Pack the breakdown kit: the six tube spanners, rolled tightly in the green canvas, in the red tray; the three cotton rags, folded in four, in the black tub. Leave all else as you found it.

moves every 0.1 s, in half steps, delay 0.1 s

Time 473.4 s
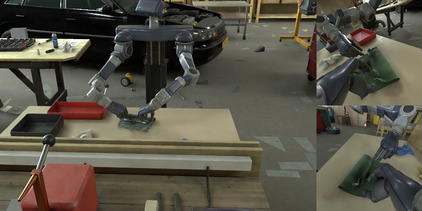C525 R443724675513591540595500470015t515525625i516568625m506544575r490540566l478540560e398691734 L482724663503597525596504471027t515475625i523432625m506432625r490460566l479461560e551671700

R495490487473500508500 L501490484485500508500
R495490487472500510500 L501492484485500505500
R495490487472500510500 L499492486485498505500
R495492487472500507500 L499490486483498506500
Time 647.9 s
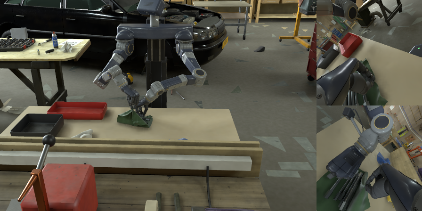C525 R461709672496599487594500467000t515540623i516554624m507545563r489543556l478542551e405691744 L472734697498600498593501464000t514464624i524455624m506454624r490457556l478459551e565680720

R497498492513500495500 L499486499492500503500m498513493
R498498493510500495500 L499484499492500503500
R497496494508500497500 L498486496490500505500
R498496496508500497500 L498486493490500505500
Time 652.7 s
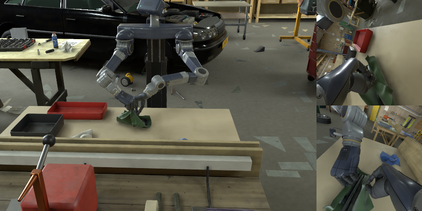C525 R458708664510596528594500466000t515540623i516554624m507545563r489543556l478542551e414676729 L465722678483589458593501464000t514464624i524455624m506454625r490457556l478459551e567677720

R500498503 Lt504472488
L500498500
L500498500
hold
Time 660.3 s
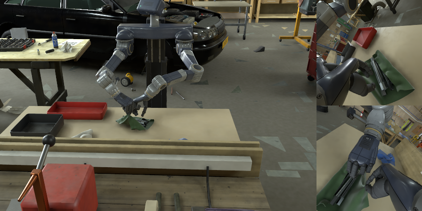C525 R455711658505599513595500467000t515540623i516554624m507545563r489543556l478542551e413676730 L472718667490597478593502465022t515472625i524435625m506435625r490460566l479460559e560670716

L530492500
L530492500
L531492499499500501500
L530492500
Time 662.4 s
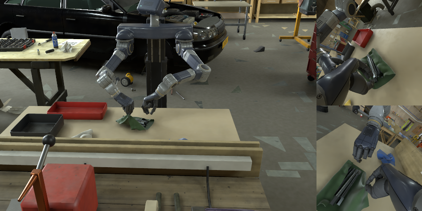C525 R455711658505599513595500467000t515540623i516554624m507545563r489543556l478542551e413676730 L485716667490597479593502464007t516463623i523441625m506440624r490460565l479461559e569671718

L481510512503500500500t500501500i501500500m500500501r500500501l500500501
L482510511504500498500t500498500i500501500m500501500r500499500l500501500
L481508509t499511504i501495502m500495502r500500502l500500502
L479508511501500499500r500500501l500500501
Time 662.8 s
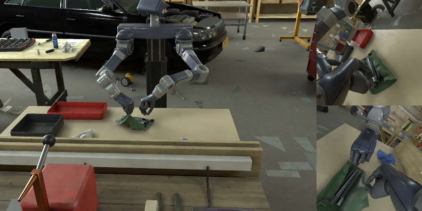C525 R455711658505599513595500467000t515540623i516554624m507545563r489543556l478542551e413676730 L481718669491598482593502464001t516459622i523443624m506442624r490460565l479461558e566672718

L481510509501500499500
L481510509503502500500m500499501
L483510509504500498500
L485512511504500498500t500501500e483498495
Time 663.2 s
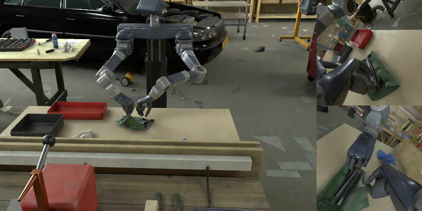C525 R455711658505599513595500467000t515540623i516554624m507545563r489543556l478542551e413676730 L477721671492598484593502464011t515466624i524440625m506439625r490460566l478461559e562673717

L489516509e487500496
L492520506
L495522506503500500500
L496522507
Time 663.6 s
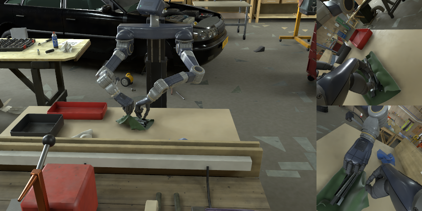C525 R455711658505599513595500467000t515540623i516554624m507545563r489543556l478542551e413676730 L474725672492599486593502464012t515467624i524440625m506439625r490460566l478461559e560674717

L496520507503500500500
L496520510
L499512516503500497500
L505504521503500497500
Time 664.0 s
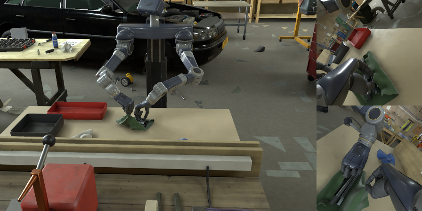C525 R455711658505599513595500467000t515540623i516554624m507545563r489543556l478542551e413676730 L474730674493599488593502464012t515467624i524440625m506439625r490460566l478461559e559676717

L508500524503500500500
L509500525503500500500
L509500525504500498500
L507498525
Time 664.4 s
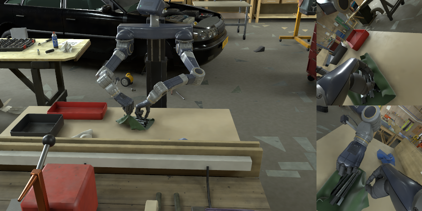C525 R455711658505599513595500467000t515540623i516554624m507545563r489543556l478542551e413676730 L475730679494599490593502464012t515467624i524440625m506439625r490460566l478461559e562677719

L507500525504500498500e510498501
L505502524504500498500
L505502524504500498500
L504502525504500498500
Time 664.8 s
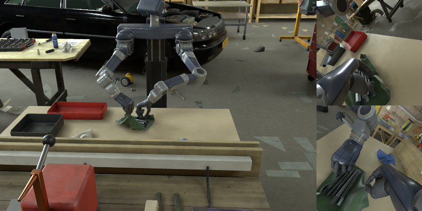C525 R455711658505599513595500467000t515540623i516554624m507545563r489543556l478542551e413676730 L476730684495600493593502464012t515467624i524440625m506439625r490460566l478461559e565677719

L504504525504500498500
L504504525504502498500
L505506524506500497500
L505506524506500497500
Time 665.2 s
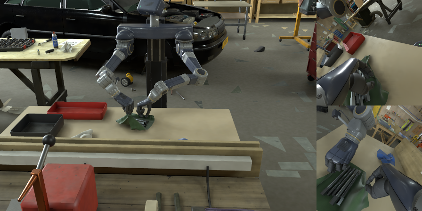C525 R455711658505599513595500467000t515540623i516554624m507545563r489543556l478542551e413676730 L477731689497600497593502464012t515467624i524440625m506439625r490460566l478461559e566679721

L505506524504500498500
L505506524504500498500
L504504525
L505504524503500500500e510500504
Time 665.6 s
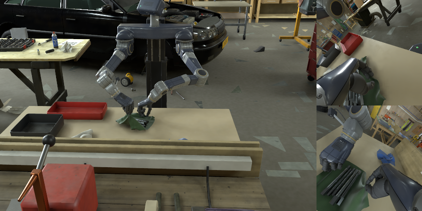C525 R455711658505599513595500467000t515540623i516554624m507545563r489543556l478542551e413676730 L478733694498600500593502464012t515467624i524440625m506440625r490460566l478461559e568680722

L507502525
L507498525
L507492522
L504486517
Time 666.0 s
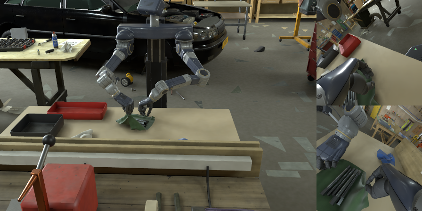C525 R455711658505599513595500467000t515540623i516554624m507545563r489543556l478542551e413676730 L479733699498600500593502464012t515467624i524440625m506440625r490460566l478461559e571681723

L502480513
L500478506
L498480496
L495482490
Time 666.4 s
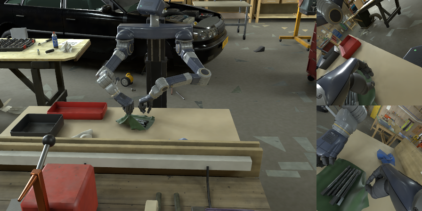C525 R455711658505599513595500467000t515540623i516554624m507545563r489543556l478542551e413676730 L479729700498600500593502464012t515467624i524440625m506440625r490460566l478461559e572679723

L494486486
L492488485
L494492489
L497494494
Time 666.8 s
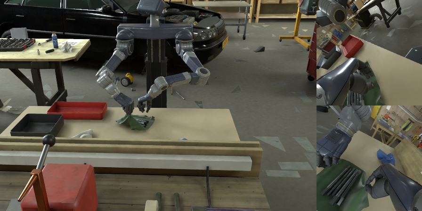C525 R455711658505599513595500467000t515540623i516554624m507545563r489543556l478542551e413676730 L478726697498600501593502464012t515467624i524440625m506440625r490460566l478461559e569678721

hold
L501498501
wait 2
L500506500t500505500i500495500m500495500
L499514499t500509500i500491500m500491500
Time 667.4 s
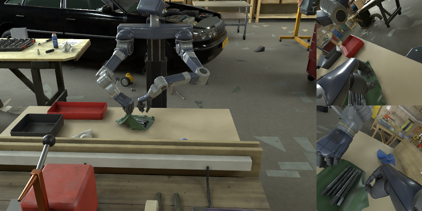C525 R455711658505599513595500468000t515541623i516554624m507545563r489543556l478542551e413676730 L478726696498600500593502464012t515467624i524439625m506439625r490460566l478461559e569678721

L497518500
L499516501
L500516500e494500497
L499516499
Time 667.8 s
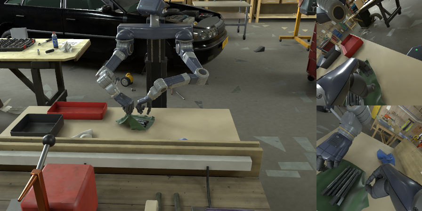C525 R455711658505599513595500467000t515541623i516554624m507545563r489543556l478542551e413676730 L477730696498600501593502464029t515475624i524431625m506431625r490460566l478461559e568679721

L499516499
L500514500
L500508500
hold
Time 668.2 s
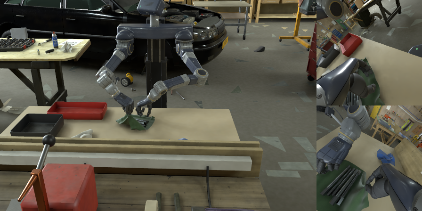C525 R455711658505599513595500467000t515541623i516554624m507545563r489543556l478542551e413676730 L477733695498600501593502464030t515476624i524431625m506431625r490460566l478461559e567680721

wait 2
L500500503
L500504503
L501506501
L501506501
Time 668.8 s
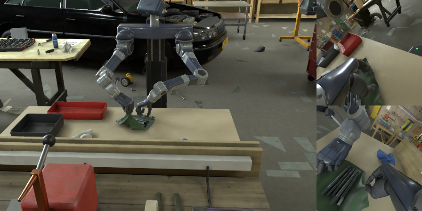C525 R455711658505599513595500467000t515541623i516555624m507545563r489543556l478542551e413676730 L477734695498600501593502464029t515475624i524431625m506431625r490460566l478461559e567680721

L500508503
hold
L501508501501500499500
L501506501t500500501
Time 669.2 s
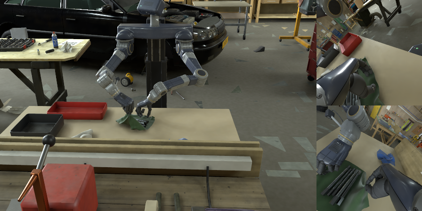C525 R455711658505599513595500467000t515541623i516555624m507545563r489543556l478542551e413676730 L477734695498600500593502464029t515476624i524431625m506431625r490460566l478461559e566680721

hold
hold
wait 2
Lt500495500i500505500m500505500
hold
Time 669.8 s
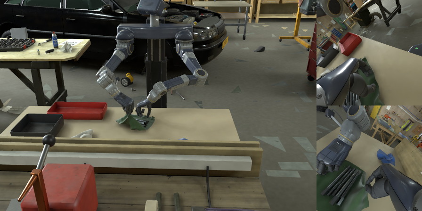C525 R455711658505599513595500467000t515541623i516555624m507545563r489543556l478542551e413676730 L477734695499600501593501464029t515475625i524431625m506431625r490460566l478461559e566680721

Lt500494500i500505500m500505500
L502506504t500494500i500505500m500505500
Li500505500m500505500
L500504503t500494500i500506500m500505500
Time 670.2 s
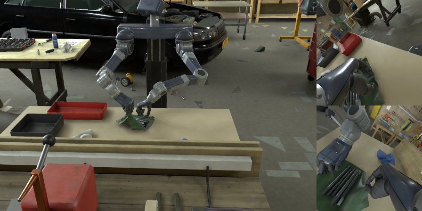C525 R455711658505599513595500467000t515541623i516555624m507545563r489543556l478542551e413676730 L477734695499600500593501464017t514470625i524437626m506438625r490460566l478461559e566680721

Lt501494500i500506500m500505500
L500506503t501494500i500506500m500505500
Lt501493500i500506500m500506500
Lt500493499i499506499m500506499
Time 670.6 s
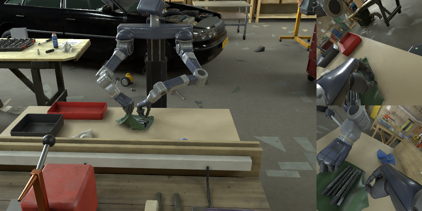C525 R455711658505599513595500467000t515541623i516555624m507545563r489543556l478542551e413676730 L477734695499600501593501464006t515465625i524444626m506443626r490460566l478461559e566680721

Lt500492499i499507499m500506499
Lt500494500i499507499m500506500
Lt501496499m500506500
Lt501490497m499504498
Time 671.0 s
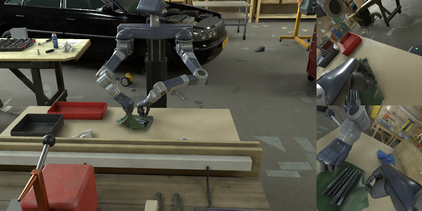C525 R455711658505599513595500467000t515541623i516555624m507545563r489543556l478542551e413676730 L476734695498600501593502464000t514463626i524449626m507448627r490460566l478461559e566680721

L503506503t502478492i497509496m499509494r500500498l501500498
Lt504467487i496513495m498513492r500500497
L503506503t505465484i495514493m498515491r500500497l501499497
Li495513494r500500497
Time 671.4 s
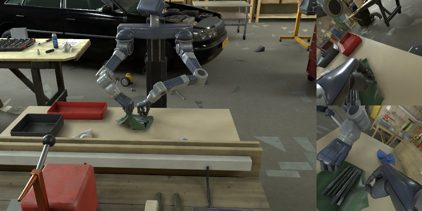C525 R455711658505599513595500467000t515541623i516555624m507545563r489543556l478542551e413676730 L476734695498600501593502464000t514461626i525453625m509449626r490460564l479461557e566680721

L503506503t504466485r500500497l501500498
L503508503r500500497l500500498
Lm497516491r500500497l500500498
Ll500500498
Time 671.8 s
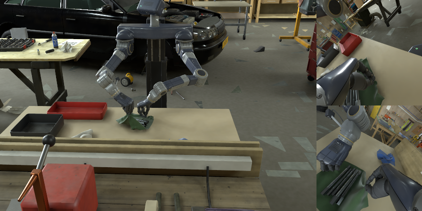C525 R455711658505599513595500467000t515541623i516555624m507545563r489543556l478542551e413676730 L477734695498600501593502464000t513460625i525454624m508448626r490460560l479460555e566680721

Lr500499497l500499498
Ll500499498
hold
Lr500499499l500499499
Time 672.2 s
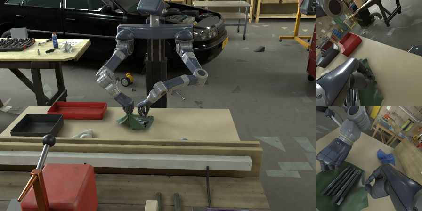C525 R455711658505599513595500467000t515541623i516555624m507545563r489543556l478542551e413676730 L477734695498600501593502464000t513460625i525454624m506448626r490459557l478458551e566680721

Ll500499499
Lr499499499
Lr499499499
Lr500498499
hold
Lr500499500
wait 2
L501502501497500500500
L500496500493500502500
L500488497490500505500
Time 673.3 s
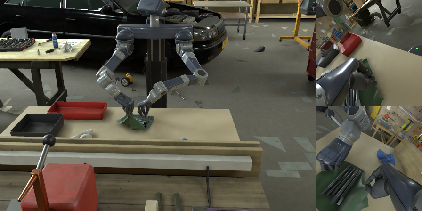C525 R455711658505599513595500467000t515541623i516555624m507545563r489543556l478542551e413676730 L476734695498600499593502464000t513460625i525454624m506448626r490457556l478458551e567680722

L500482494489500503500
R502498504 L500480494489500503500
L497484494490500505500
L498488496492500503500
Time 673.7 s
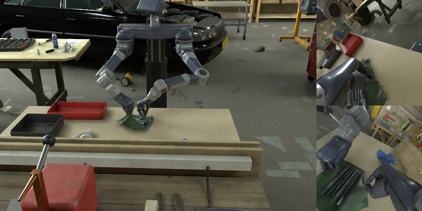C525 R455711658505599513595500468000t515541623i516555624m507545563r489543556l478542551e413676730 L476731693495600491593501463000t513460625i525454624m506448626r490457556l478458551e569680722

L500492497494500503500
hold
hold
hold
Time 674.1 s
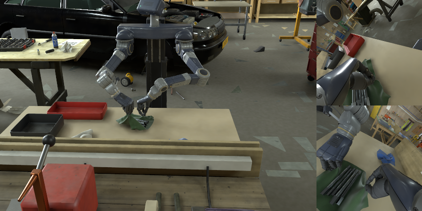C525 R455711658505599513595500467000t515541623i516555624m507545563r489543556l478542551e413676730 L476730692493599488593502463000t513460625i525454624m506448626r490457556l478458551e570680722

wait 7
R502498504 L499496499497498500500
R502496507 L497492494494498500500
R503496508501500499500 L495490493493500502500
R503496508504500498500 L497488492492500503500
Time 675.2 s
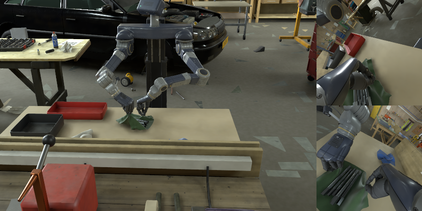C525 R456711658505599514595500467000t515541623i516555624m507545563r489543556l478542551e412677730 L475728691493599485593501464000t513460625i525454624m506448626r490457556l478458551e570679722

R505494510 L495488490492500503500
R505494510503502500500 L495488490492500503500
R503496511504502498500 L495488490492500503500
R502496510504500498500 L497490489490500505500
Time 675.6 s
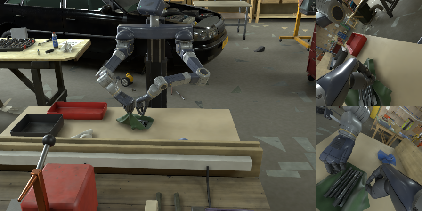C525 R456710660506598517594500467000t515541623i516555624m507545563r489543556l478542551e412677730 L474726688491597479593501464000t513459625i525454624m506448626r490457556l478458551e570679722

R503494508504500498500 L494490489490500505500
R505494510504500498500 L494490489490500505500e501494499
R506494511506500497500 L494492489487500505500
R505494513507500498500 L495494487487498505500
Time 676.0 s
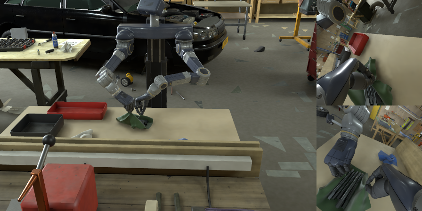C525 R457709662508598520594500467000t515541623i516555624m507545563r489543556l478542551e412677730 L472724685487595471593501464000t513459625i525454624m506448626r490457556l478458551e570678722

R503496511506500500500 L497494489490498505500
R505496510504500498500 L495492487492500503500
R505496510504500498500 L494492489492500503500
R503496508504500498500 L495492490492500503500
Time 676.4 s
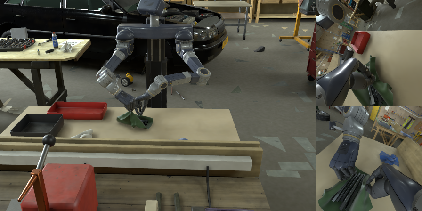C525 R458708664509597524594500467000t515541623i516555624m507545563r489543556l478542551e413677730 L471723682485592465593502464000t513459625i525454624m506448626r490457556l478458551e570678722

R503496508i505476488 L498494493494500503500
L498494496496500502500
hold
hold
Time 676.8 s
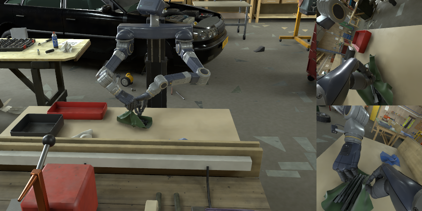C525 R458708665509596525594500467000t515541623i516555624m507545563r489543556l478542551e413677730 L470722680484591462593502464000t513459625i525454624m506448626r490457556l478458551e570678722

hold
hold
hold
hold
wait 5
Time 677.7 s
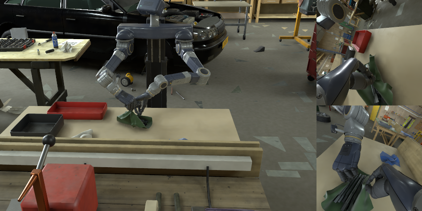C525 R458708664509596525594500467000t515541623i516555624m507545563r489543556l478542551e413677730 L470722680484591462593502464000t513459625i525454624m506448626r490457556l478458551e570678722

hold
hold
hold
hold
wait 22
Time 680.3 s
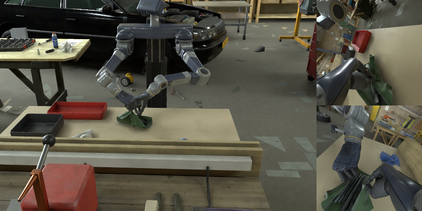C525 R458708664509596525594500467000t515541623i516555624m507545563r489543556l478542551e413677730 L470722680484591462593502464000t513459625i525454624m506448626r490457556l478458551e570678722

hold
hold
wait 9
R500500503501500499500 L500496500
L500494497
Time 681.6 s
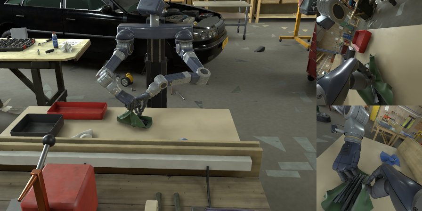C525 R458708665509596526594500467000t515541623i516555624m507545563r489543556l478542551e413677730 L470722680484591462593502464000t513459625i525454624m506448626r490457556l478458551e570678722

R500498503503498500500 L498492496497500500500
R500498503503498500500 L498490496496500502500
R503500503504500498500 L498488496
R503500503504500498500 L498488496497502503500
